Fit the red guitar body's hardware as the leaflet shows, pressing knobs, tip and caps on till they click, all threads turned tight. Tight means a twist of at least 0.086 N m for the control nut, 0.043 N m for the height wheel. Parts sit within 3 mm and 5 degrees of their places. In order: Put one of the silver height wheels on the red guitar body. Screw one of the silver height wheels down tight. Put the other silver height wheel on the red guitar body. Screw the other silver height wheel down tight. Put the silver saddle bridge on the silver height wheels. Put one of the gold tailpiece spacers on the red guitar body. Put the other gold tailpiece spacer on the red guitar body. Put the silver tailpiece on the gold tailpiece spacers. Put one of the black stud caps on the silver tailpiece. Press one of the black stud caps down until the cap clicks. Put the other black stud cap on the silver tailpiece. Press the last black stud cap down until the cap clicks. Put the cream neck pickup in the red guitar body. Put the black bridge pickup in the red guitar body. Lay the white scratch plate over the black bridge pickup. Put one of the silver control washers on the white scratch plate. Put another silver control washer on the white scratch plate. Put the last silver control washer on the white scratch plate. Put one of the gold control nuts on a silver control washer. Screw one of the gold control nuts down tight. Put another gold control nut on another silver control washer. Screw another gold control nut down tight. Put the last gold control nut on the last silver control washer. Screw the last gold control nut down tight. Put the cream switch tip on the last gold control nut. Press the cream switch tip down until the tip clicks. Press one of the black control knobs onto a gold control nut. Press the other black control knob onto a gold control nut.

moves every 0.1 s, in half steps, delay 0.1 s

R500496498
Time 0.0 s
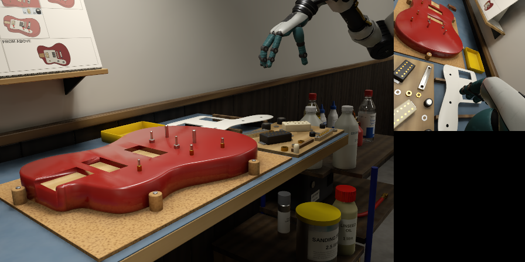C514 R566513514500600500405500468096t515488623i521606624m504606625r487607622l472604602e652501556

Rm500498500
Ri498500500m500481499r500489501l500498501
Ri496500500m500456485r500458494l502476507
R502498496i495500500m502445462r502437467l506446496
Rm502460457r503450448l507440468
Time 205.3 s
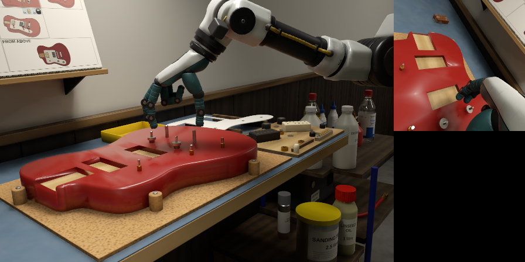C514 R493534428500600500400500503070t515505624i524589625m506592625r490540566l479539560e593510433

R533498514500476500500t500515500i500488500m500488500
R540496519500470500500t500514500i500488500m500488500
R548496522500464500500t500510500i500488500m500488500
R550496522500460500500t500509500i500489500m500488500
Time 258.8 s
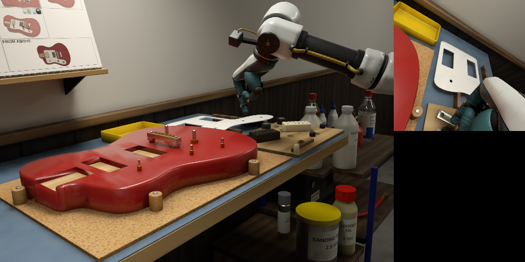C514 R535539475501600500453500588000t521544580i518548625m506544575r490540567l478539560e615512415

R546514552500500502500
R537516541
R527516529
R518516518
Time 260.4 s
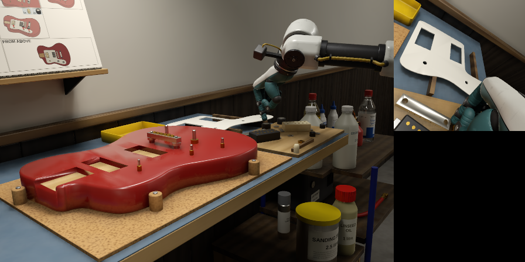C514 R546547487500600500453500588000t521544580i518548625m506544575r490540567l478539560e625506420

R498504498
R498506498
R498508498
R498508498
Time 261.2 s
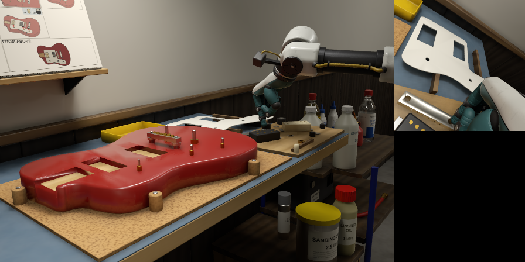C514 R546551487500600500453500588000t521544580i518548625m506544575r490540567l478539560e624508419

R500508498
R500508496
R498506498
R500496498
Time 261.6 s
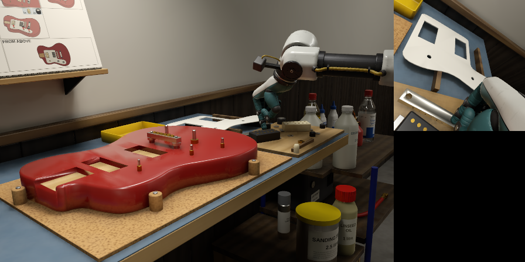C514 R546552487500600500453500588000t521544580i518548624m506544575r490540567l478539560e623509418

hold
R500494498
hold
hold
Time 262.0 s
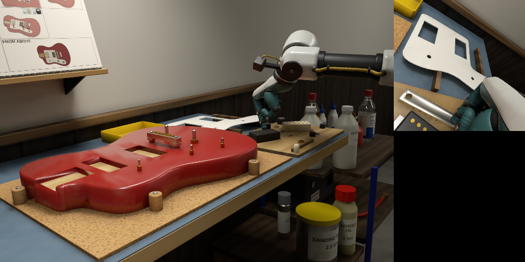C514 R546552487500600500453500588000t521544580i518548624m506544575r490540567l478539560e624509418

hold
R498498498
hold
R500498500
R500498502
R499498508
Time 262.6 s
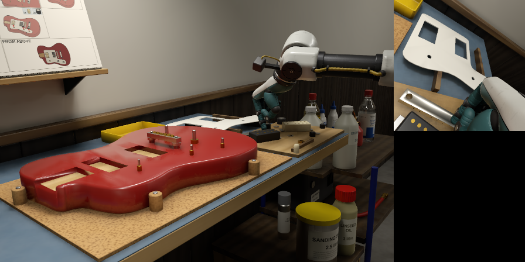C514 R546553488500600500453500588000t521544580i518547624m506544575r490540567l478539560e623509418

R497496512
R496496516i499501500
R496496518
R496496516
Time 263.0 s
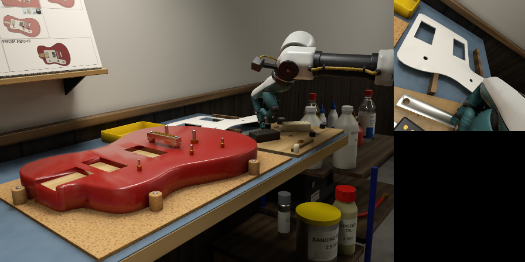C514 R545553491499600500453500588000t521544580i518546624m506544575r490540567l478539560e621508419

R498498514
R499498510
R499498506
hold
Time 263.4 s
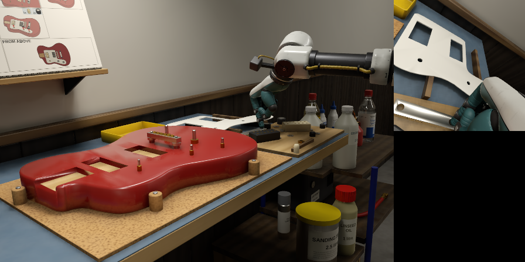C514 R545553494500600500453500588000t521544580i518545623m506544575r490540567l478539560e619508420

R498496500
R498492500
R498486498i499504501
R500478498i499503501
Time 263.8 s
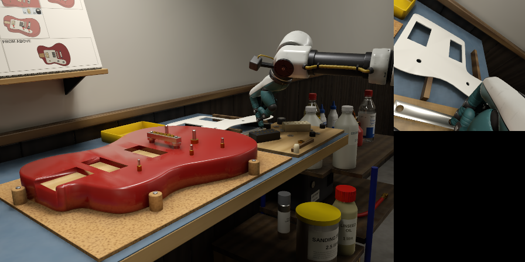C514 R545552494500600500453500588000t521544580i518546624m506544575r490540567l478539560e619508420

R500472496i500502501
R500474496
R500482498
R500488498
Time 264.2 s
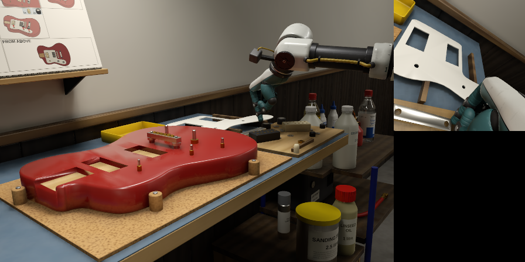C514 R545548494499600500453500588000t521544580i518548624m506544575r490540567l478539560e620506422

hold
R500496498
R500498498
hold
Rt500500502i499503501
Rt499498518i499518504m500500511
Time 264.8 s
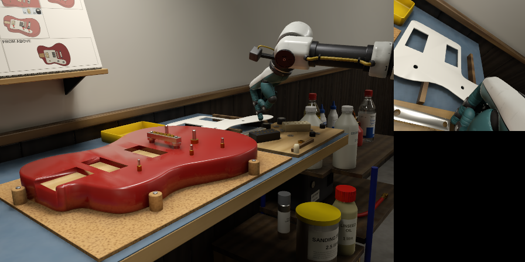C514 R545547494500600500453500588000t521544581i517548625m506544575r490540567l478539560e620506422

Rt497481538i501537504m499512533
Rt495458540i504545501m499541547
Rt496448523i506537497m501554537l501500500
Rt498463506i506525495m502548516
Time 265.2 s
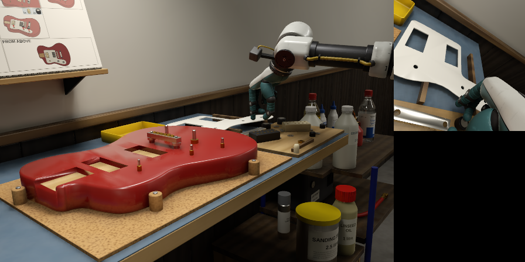C514 R545547494500600500453500588065t516507625i520593628m505580624r490540567l478539560e620506422

Rt499483498m501527501
Rt499494499m500511499
hold
R500496498500498498500t500514501i500490500m500488500
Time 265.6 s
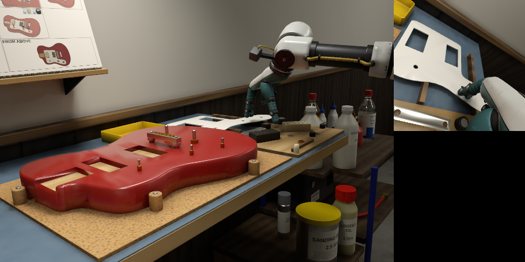C514 R545547494500600500453500588096t515488623i524602626m506606625r490540567l479539560e620506422

R500494498i500490500m500488500
R499494496500496500500i500491499m500489500
R497492496500494500500t500509499i500492499m500488500
R495494493500492500500t500511500i500489500m500488500
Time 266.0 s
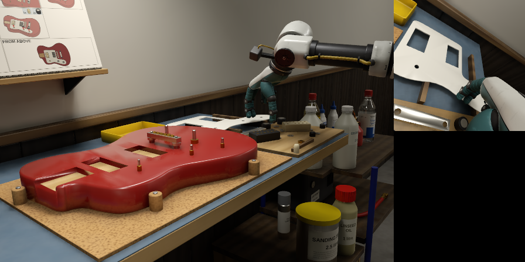C514 R545547494500600500450500587071t515505624i524590625m506591626r490540567l479539560e620506422

R495494493500492500500t500512500i500487500m500488500
R495496491500492500500t500512500i500488500m500488500
R495496491500492500500t500510500i500488500m500488500
R495496491500492500500t500509500i500490500m500489500
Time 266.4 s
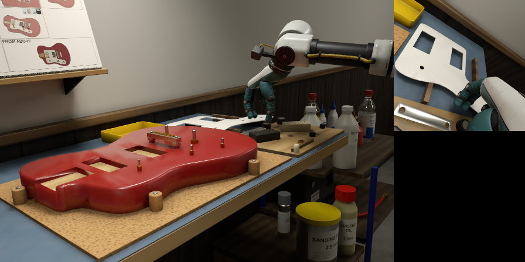C514 R544546492500600500445500584040t515519624i524574625m506575626r490540567l479539560e620505422

R495496493500492500500t500504500i500495500m500495500
R495496493500492500500t500503500i500497500m500496500
R495496491500492502500t500500499m500499500
R495496491502492500500t500505499i500496499m500496499r500500498l500500499
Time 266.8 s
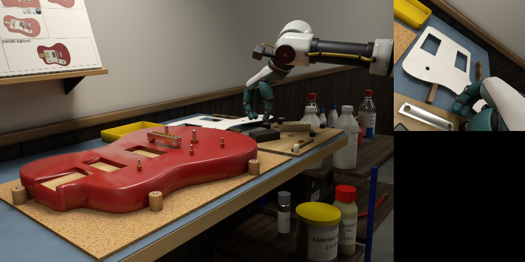C514 R542546491500600500441500580029t515524624i524568625m506568626r490540567l479539560e621505423

R495498491502492500500t500502500i500499500m500499500r500500499
R495498493500492500500t500505499i500498499m500497499r500500499
R497500494500492500500t500498500i500501500m500501500r500500501
R497500494500492500500t500499500i500502500l501500501
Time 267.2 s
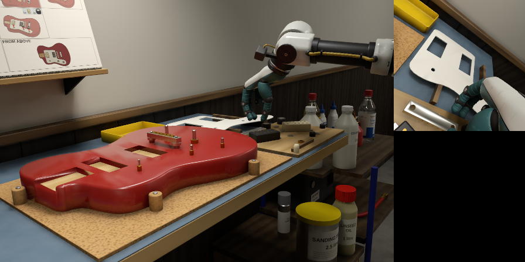C514 R541547490500600500436500577023t515528623i524565625m506566625r490540565l478539559e621505422

R497502494500492500500i500502501
R497502496500492500500t500500501
R497504496500492500500
R499502496500494500500
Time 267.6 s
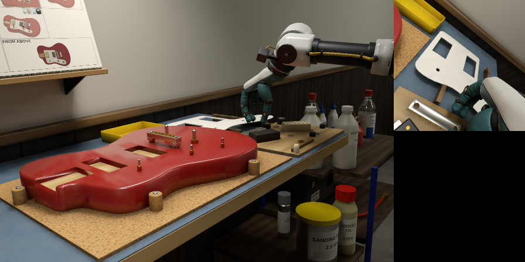C514 R541548490500600500432500573026t515526624i524567626m506567625r490540566l479539560e621505422

R500500496500496500500
R500498498
R500498498500498500500
hold
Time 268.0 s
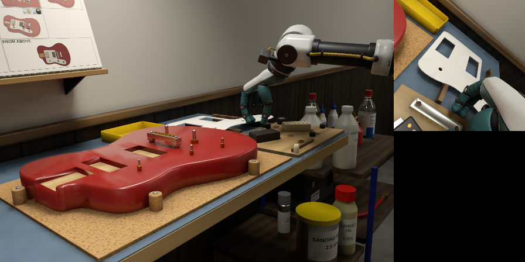C514 R541548490500600500430500572026t515526625i524567626m506567625r490540566l479539560e621505422

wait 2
R498498498
R498500498
R498502498
R500504498500502500500
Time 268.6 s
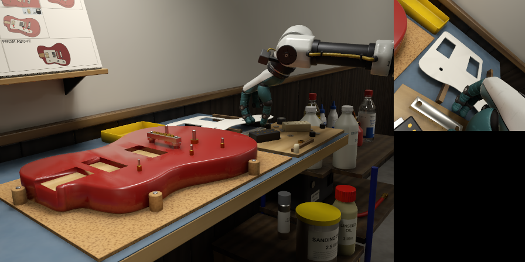C514 R541549490500600500430500571026t515526625i524567626m506567625r490540566l479539560e621505422

R500506498
R500508498
R500508498
R500508498
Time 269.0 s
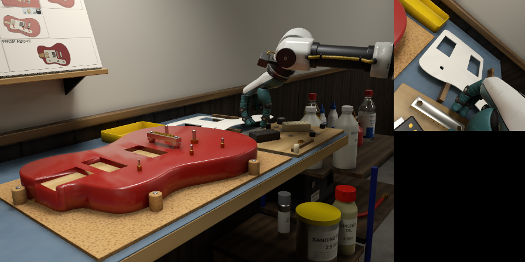C514 R541551490500600500431500572026t515526625i524567626m506567625r490540566l479539560e620506421

R500508498
R500508498
R500508498
R500508498
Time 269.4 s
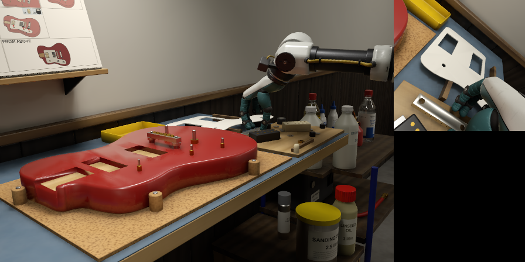C514 R541553490500600500431500572026t515526625i524567626m506567625r490540566l479539560e620507421

R500508496
R499508496
R500506496
R500496498
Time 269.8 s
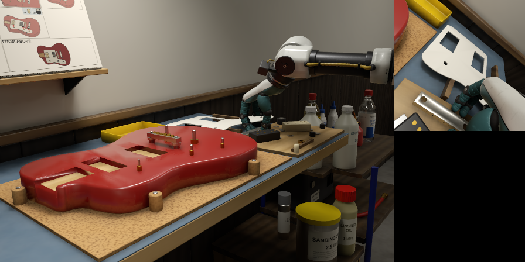C514 R541555490500600500431500572026t515526625i524567626m506567625r490540566l479539560e619508420

hold
hold
hold
hold
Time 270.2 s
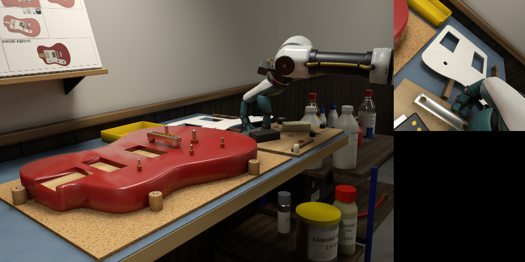C514 R541555490500600500431500572026t515526625i524567626m506567625r490540566l479539560e619508420

hold
Rt500506500i500494500m500496500
hold
Rt500506500i500494500m500495500
Rt500500499i500498499m500495500
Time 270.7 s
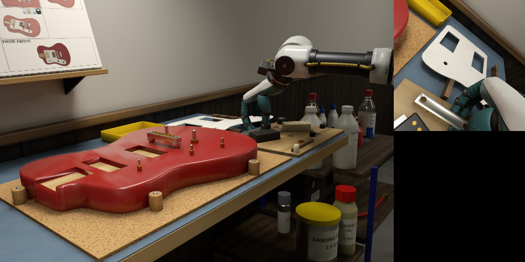C514 R541555490500600500431500572018t515530625i524563626m506563625r490540566l479539560e619508420

Rt500502499i500498499m501500500
Rt501509498i499495499m500498499r500500499l500500499
Rt501516496i499493499m500496498r500500497l500500497
Rt502520494i499491497m499493497l501500497
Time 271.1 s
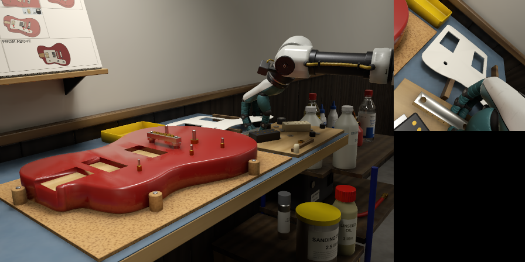C514 R541555490500600500431500572016t515531625i524562626m506563625r490540565l479539559e619508420

Ri499490497r500500497
Rm500492496r500500497l501501497
Rr500500497
Rm500492497r500500497l500500498
Rr500500497l500500498
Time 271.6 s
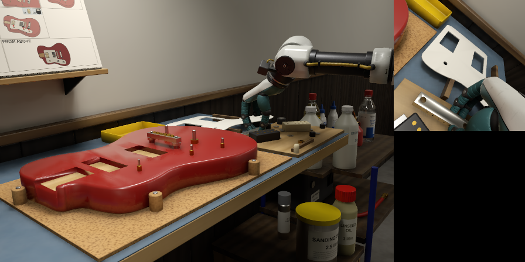C514 R541555490500600500431500572015t515532624i524561626m507562625r490540561l479540555e619508420

hold
R500490496
R500480496r500501498l500501498
R500466498
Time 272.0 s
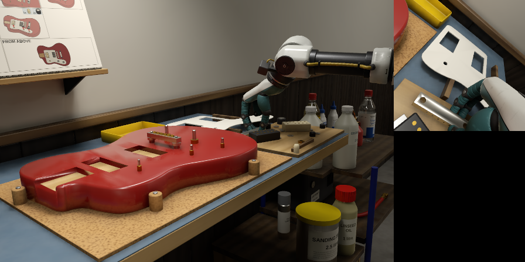C514 R541554490500600500431500572015t515532624i524561626m507562625r490540559l479540553e620507421

R500458498
R498456498500506500500i498490496r499501499l500501499
R499460496500514500500
R495456493500520500500
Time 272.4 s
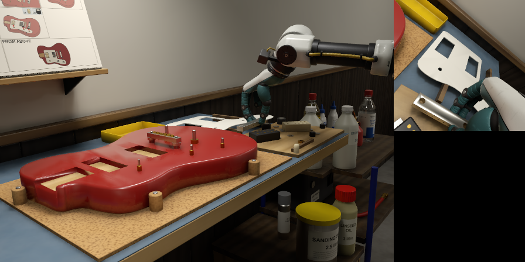C514 R541547490500600500433500574015t515532624i524561626m507562625r490541557l478541551e621505423

R491454489500524500500t503518494i498490497r500502499
R488454482500526500500
R485456478500526500500
R481460474500526500500
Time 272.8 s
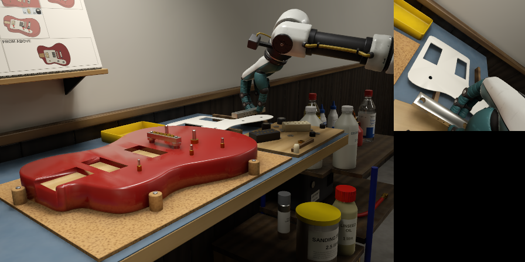C514 R539538487500600500446500584015t515532624i524562626m507562625r490543556l478541551e617506422

R477466471500526500500
R472470466500528500500
R468472462500528500500
R465476457500530498500
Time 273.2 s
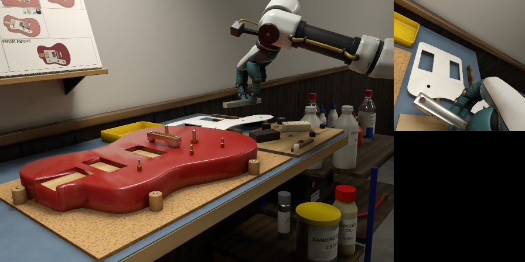C514 R535533483500600500461500592015t515532624i524562626m507562625r490543556l478541551e609510418

R463480453500532498500
R460484449500536500500
R456486444500538500500
R453490442500540500500
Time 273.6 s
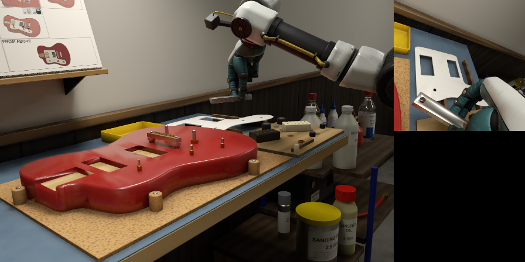C514 R526529472499600500487500599015t515532624i524562626m507562625r490543556l478541551e587515404

R453494440500540498500
R453496440500540498500
R453496440500540500500
R453496440500540500500
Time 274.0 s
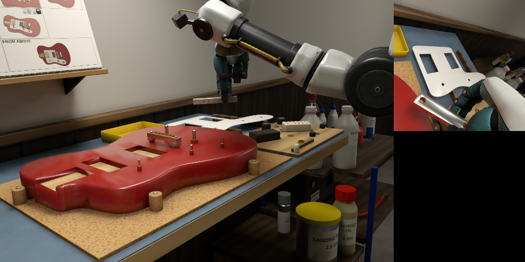C514 R516528461500600500516500599015t515532624i524562626m507562625r490543556l478541551e569513392

R455500440500540500500
R455502440500540500500
R455504440500540500500
R456506444500538500500
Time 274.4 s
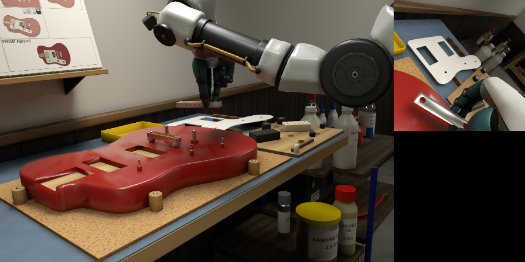C514 R506529449500600500544500590015t515532624i524562626m507562625r490543556l478541551e557506384

R460508449500536500500
R469512458500530500500
R478514469500522500500
R490514483500516500500
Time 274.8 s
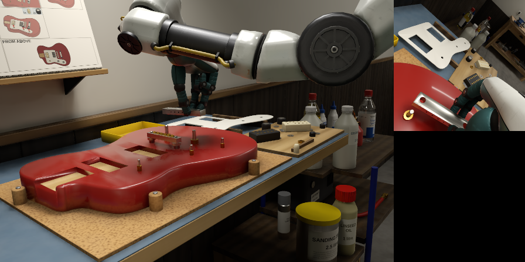C514 R498532440501600500564500577015t515532624i524562626m507562625r490543556l478541551e549499380

R495510491500510502500
R500506496500506502500
R500500496
hold
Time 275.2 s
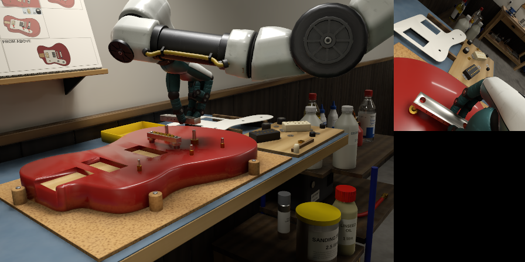C514 R497534438500600500569500573015t515532624i524562626m507562625r490543556l478541551e549498380

hold
hold
R500500498
R500502498
R500504498
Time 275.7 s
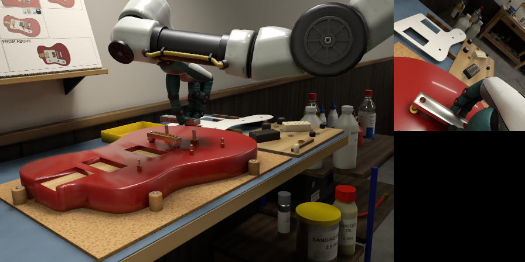C514 R497535438500600500569500573015t515532624i524562626m507562625r490543556l478541551e548498380

R500504496
R502506496
R502508496
R502508498
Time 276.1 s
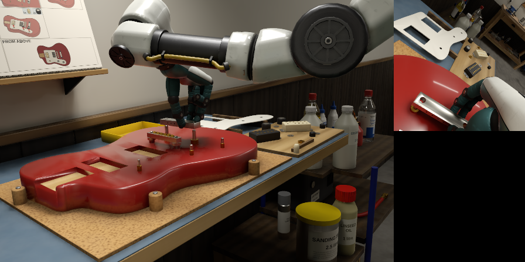C514 R497537438500600500569500573015t515532624i524562626m507562625r490543556l478541551e549499380

R500508498
R500508498
R500508496
R502508496
